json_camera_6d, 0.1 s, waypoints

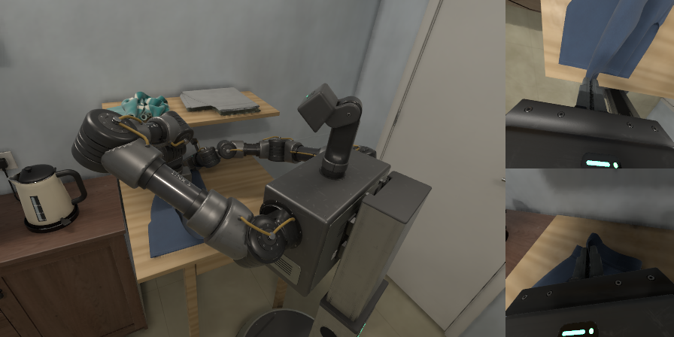R -343 -23 1305, -76 12 63, 54 -42 73, 4. L -264 113 932, -8 84 54, 90 -18 40, 3. Base. Camera 1623, 7 -84 -54
{"right": {"position": [-0.343, -0.023, 1.305], "rotation": [-0.356, -0.899, -0.256, 0.538, -0.421, 0.730], "gripper": 0.004}, "left": {"position": [-0.264, 0.113, 0.932], "rotation": [-0.429, -0.518, 0.740, 0.900, -0.176, 0.399], "gripper": 0.003}, "base": [0.000, 0.000, 0.000]}

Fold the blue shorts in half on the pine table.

{"right": {"position": [-0.380, 0.014, 1.310], "rotation": [-0.366, -0.896, -0.251, 0.543, -0.425, 0.725], "gripper": 0.002}, "left": {"position": [-0.330, 0.200, 0.952], "rotation": [-0.430, -0.518, 0.739, 0.899, -0.173, 0.401], "gripper": 0.002}, "base": [0.000, 0.000, 0.001]}
